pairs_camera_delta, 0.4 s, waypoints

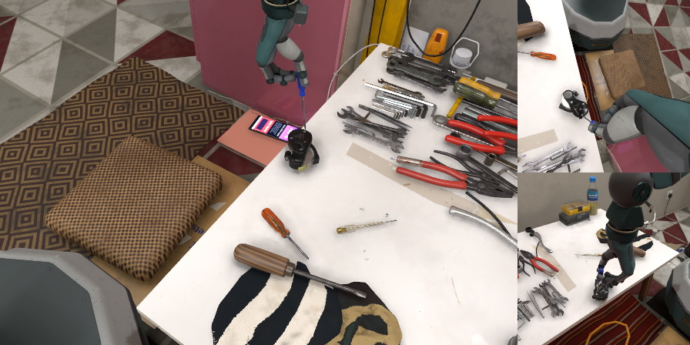R 78 -176 853, 65 49 59, -76 36 53, 0, tips 28 42 123, 18 60 107, 4 48 120. Camera 1086, 0 -64 -76

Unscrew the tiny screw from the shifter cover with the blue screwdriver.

position x=+11 y=+8 z=-10 rotation rx=+10.6 ry=+34.0 rz=+37.7 thumb thumb_x=-8 thumb_y=+3 thumb_z=-1 index index_x=+0 index_y=+0 index_z=+0 middle middle_x=+0 middle_y=-2 middle_z=-1
